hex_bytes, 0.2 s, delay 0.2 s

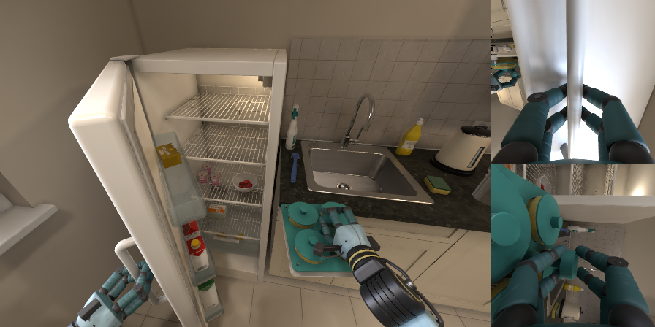R 234 414 350, -4 20 98, -5 -98 20, 11, tips 19 -16 131, 19 11 130, -19 11 129, -19 -19 131. L -244 485 230, 54 2 84, -84 0 54, 0, tips 19 6 130, 19 -3 131, -19 -2 130, -19 8 129. Base. Head 0 34. Camera 1113, 0 57 82, 100 0 0

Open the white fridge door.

9818507D580D7AA81EFFD8008008008008008008008008008008008007F89AD67982C8017FBFFA800800800800800800800800800800800800800800800800800
